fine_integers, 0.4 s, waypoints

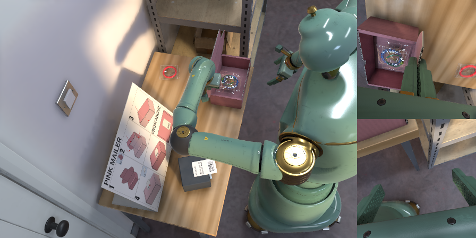R 284 -300 773, 53 3 -85, 11 -99 3, 105. L 471 -29 931, 6 -25 -97, 98 22 0, 2. Base. Camera 87 633 2153, 31 -35 -88, -88 -47 -12
28449,-29959,77300,-30125,-1757,-8598,10546,47118,-2906,93108,18318,22807,-2402,205,0,0,0

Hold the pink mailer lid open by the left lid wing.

28479,-29966,77275,-30123,-1754,-8612,11000,47154,-1942,93162,18308,22802,-2387,0,1,26,4
